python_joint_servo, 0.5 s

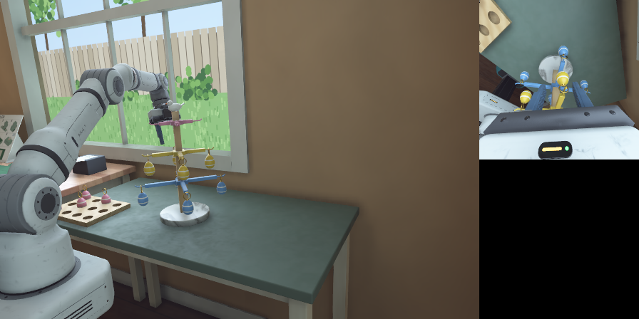R joints -19 53 43 -13 98 137, 701 164 263, -16 -29 -94, 88 -47 0, 52. Torso joints 415. Camera -278 -691 487, 84 48 -24, 48 -88 -5
arm.servo_j([-0.326, 0.922, 0.758, -0.229, 1.708, 2.388])
arm.gripper.move(0.052)
torso.move(0.415)

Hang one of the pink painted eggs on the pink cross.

arm.servo_j([-0.532, 0.833, 1.019, -0.353, 1.469, 2.074])
